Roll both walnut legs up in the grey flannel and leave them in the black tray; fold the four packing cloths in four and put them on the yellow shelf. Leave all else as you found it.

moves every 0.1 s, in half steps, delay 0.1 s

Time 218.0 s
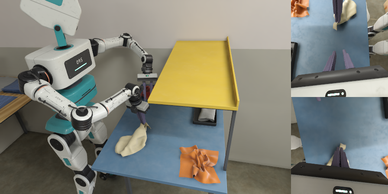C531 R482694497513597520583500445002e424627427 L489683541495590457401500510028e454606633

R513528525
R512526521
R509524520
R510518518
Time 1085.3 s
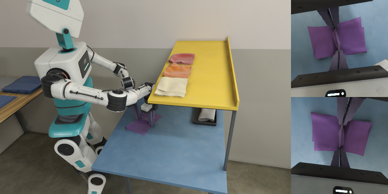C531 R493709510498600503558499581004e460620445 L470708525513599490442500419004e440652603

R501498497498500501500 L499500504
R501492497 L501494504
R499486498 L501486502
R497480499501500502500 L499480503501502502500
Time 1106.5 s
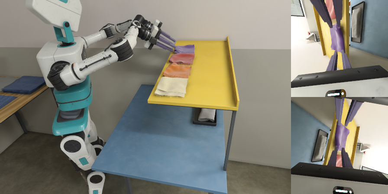C531 R535605562583554513555417492017e468574479 L539606590582556486445583507017e424590640

R480486490498498501500 L481486494499500503500
R479484488499498503500 L480486492
R478486485 L478484491
R479484482501500502500 L478484486501498502500
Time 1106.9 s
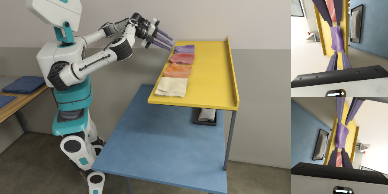C531 R531603560583554514556417493017e468572476 L534603589581557486444582507017e423589641

R478484480501500502500 L478484485
R479482478501498502500 L477482483501500502500
R477482476 L477482483
R479482476499500503500 L479482482501500502500
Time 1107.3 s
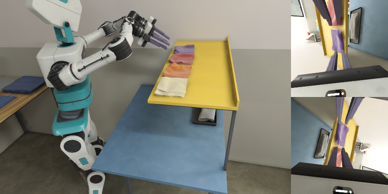C531 R525599556582556515557418493017e468570471 L529599586581558487443582507017e422587642

R482484479 L481484481
R486490484501500502500 L485490486499498503500
R490494489 L490492491
L496496495
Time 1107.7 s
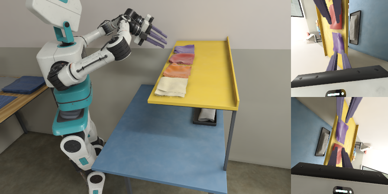C531 R521595551581556515558419493017e467568466 L524595582580558487442581506017e422584641

R499498498
hold
hold
R494498496498500501540 L495498498500500500540
R488498489499500503540 L492496494501500502540
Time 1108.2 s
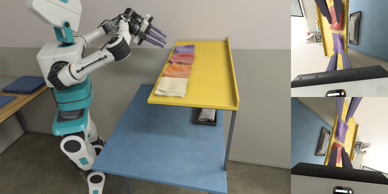C531 R521595550581557515558419493017e467568465 L524595581580559487441581506017e422584641

R481496481499502503540 L487494492501500502540
R477494476499502503540 L485494486501498502540
R474494473499502503540e493484481 L480494486501498502540
R471494472497504503540 L480494484499498503534
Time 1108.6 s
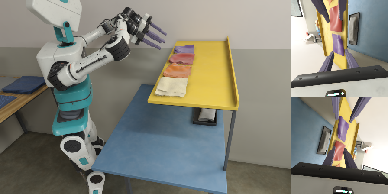C531 R517594547580558514559420493046e467567463 L521594580579560488440580506056e423583640

R471494472497504503525 L478492486499498504500
R471494472498502505500 L480492486
R470494470498502505500 L480494486
R469492471497502503500 L480494484499498504500
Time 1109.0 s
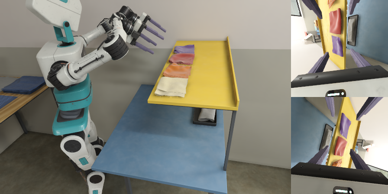C531 R511593541579560512561421493090e465564459 L517592577578561489439579505090e423581639

R469492473497504503500 L478492485
R471492472497504503500 L480492484499498503500
R471494472497502503500 L480494486499498504500
R470494470498502505500e485478480 L480494484
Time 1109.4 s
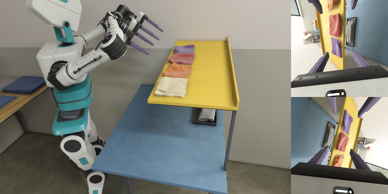C531 R504591534578562509563422493090e464562455 L512591573577563490437578504090e424579638

R470494470498502505500e475466477 L480494484
R469492471497504503500e473462478 L480492484501498502500
R469494473497502503500e474466480 L480492486499498504500
R471494472498502505500e478474480 L480494486499498504500
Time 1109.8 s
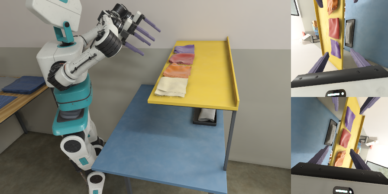C531 R498590528576564507564424494090e460556450 L508590570576564490436577503090e424576637

R474494473498502505500e476478481 L480494486
R475494477497502503500e475474483 L483494487501500502500
R481496483499502503500e481482488 L488496491
R488498489 L492496494499500503500
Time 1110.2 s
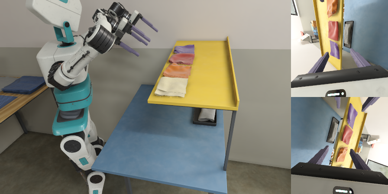C531 R492588523575566505566425494090e454550446 L504588567575566491434575502090e425574635

R494500494 L497500497
L499500498
hold
hold
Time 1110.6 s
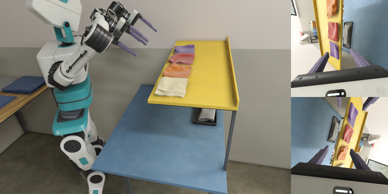C531 R489588520574567504567426494090e453550444 L502587566574567491433574502090e425573635

hold
hold
hold
hold
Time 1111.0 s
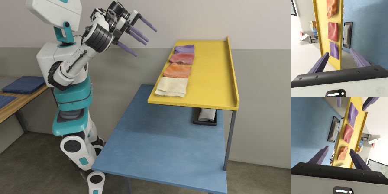C531 R489587521574567504567426494090e453550444 L502588566574567491433574502090e425573635

hold
hold
hold
hold
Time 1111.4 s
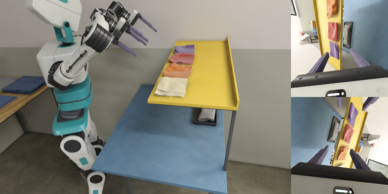C531 R489587521574567504567426494090e453550444 L502588566574567491433574502090e425573635

done
